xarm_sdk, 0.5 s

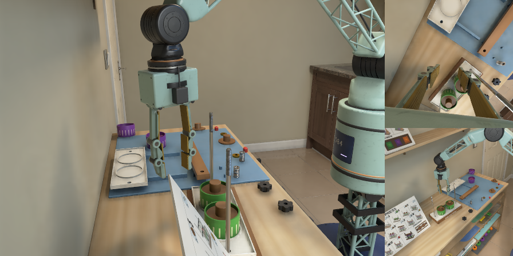R 885 369 143, -1 0 -100, -91 -41 1, 64. Camera 957 1106 486, -16 -93 -32, -98 17 -3
arm.set_servo_cartesian([884.8, 368.6, 143.4, 179.3, 0.3, -65.8])
arm.set_gripper_position(311)

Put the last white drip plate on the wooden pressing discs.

arm.set_servo_cartesian([925.2, 258.1, 123.7, 180.1, -0.1, -78.1])
arm.set_gripper_position(504)
